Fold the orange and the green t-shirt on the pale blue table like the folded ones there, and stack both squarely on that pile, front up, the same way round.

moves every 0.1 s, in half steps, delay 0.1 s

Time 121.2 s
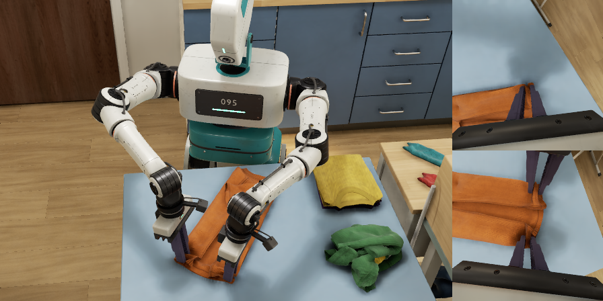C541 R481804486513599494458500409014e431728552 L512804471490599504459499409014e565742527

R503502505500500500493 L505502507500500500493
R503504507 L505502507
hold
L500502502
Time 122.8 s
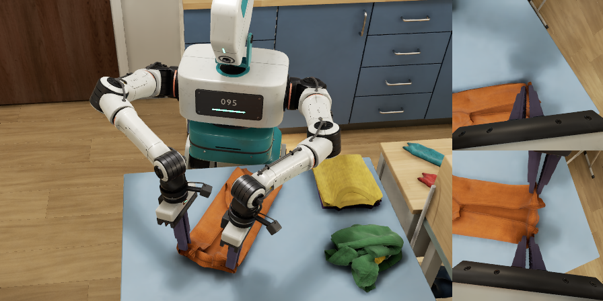C541 R482795488511599490458495409008e430721555 L513795474489599500459495409008e572735528

R500500500
hold
hold
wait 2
R500498502498500500500 L502498500
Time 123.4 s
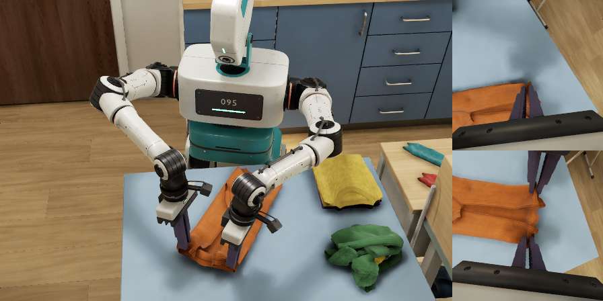C541 R482795488511599490458495409008e430721555 L513795474488599499459494409008e573735528

R504478509498500502500 L506478510498500502500
R508458518496500501500 L510458519
R513450525495500503500 L513448525495500503500
R512452527495502503500 L510450527495500503500
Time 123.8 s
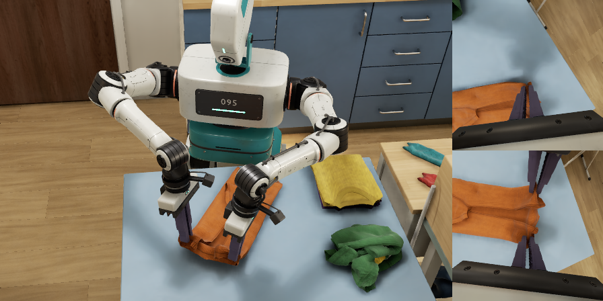C541 R483789491510599487458493409008e429718557 L514789477488599498459493409008e576732529

R514454528 L514454528496500501500e536468514
R515456532496500501500 L515458532498500502500e537468517
R516460537495500503500 L516460537497500503500
R518462539495500503500 L518464539495500503500
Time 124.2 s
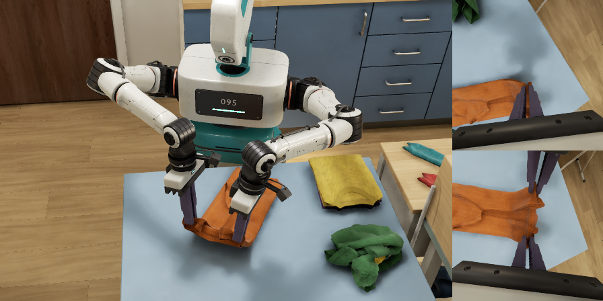C541 R486779498508598484458488410008e428711562 L517779483486599494459488409008e585726532

R521466542 L519466541496500501500
R520470546498500502500 L520470546498500502500
R522474548495500503500 L522474548498500502500
R524478549e503470530 L523478550496500501500
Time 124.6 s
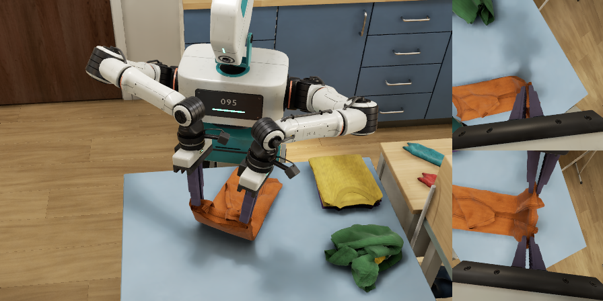C541 R491772507506598480458485411008e428705567 L522772493484598490460484410008e595722536

R523482550496500501500 L523482552495500503500
R525486553496502501500 L525486553e545488527
R525490553497502503500 L525490553498500502500
R523494550497500503500 L524494549498498502500
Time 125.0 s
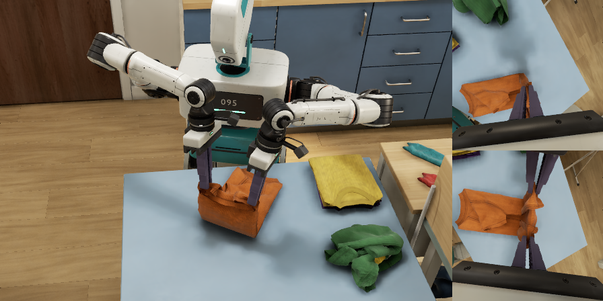C541 R496768519505597477458481412008e428698573 L527768505482598486460480410008e605720541

R514498530 L516498530
R504500509 L504500511500500500500
hold
L500500498
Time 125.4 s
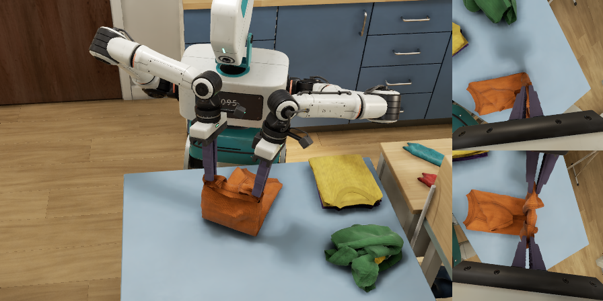C541 R498768524504597476458479412008e430696576 L529768510482597485461479410008e611719544

hold
hold
R498500498 L498500498 B499500500
R499500494 L499500494 B497500500
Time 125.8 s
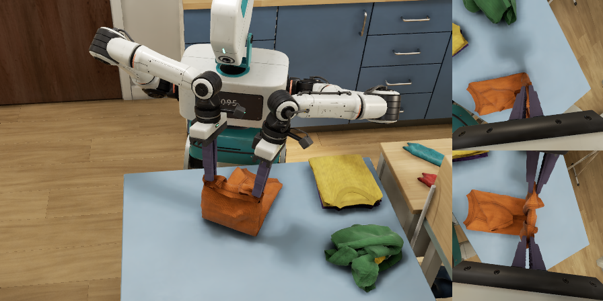C541 R498768524504597476458480412008e430696576 L529768510482597485461479410008e611719544

R498500489 L498500489 B495500500
R499500487 L499500487 B494500500
R497500485 L497500485 B492500500
R496500481 L496500481 B491500500
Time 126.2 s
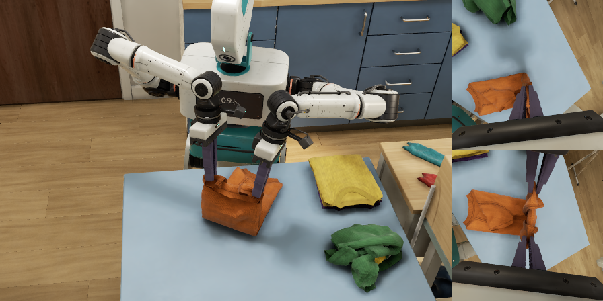C541 R499768524504597476458480412008e430696577 L530768510482597485461479410008e610720545

R497500479 L497500479 B490500500
R498500475498500500500 L496500474 B489500500
R496500472 L496500472 B487500500
R496500472 L496500472 B486500500
